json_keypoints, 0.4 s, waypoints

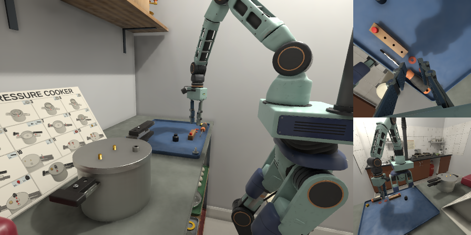R 388 -271 872, 1 0 -100, 84 -54 1, 32. Base. Camera 235 719 1124, 25 -94 -23, -97 -26 2
{"arm": {"points": [386.9, -270.3, 992.5, 365.6, -256.6, 872.3, 409.7, -284.5, 872.7]}, "base": [0.0, 0.0, 0.000]}

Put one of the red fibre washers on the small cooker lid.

{"arm": {"points": [385.5, -273.9, 943.5, 363.6, -259.7, 823.5, 407.6, -287.9, 823.5]}}
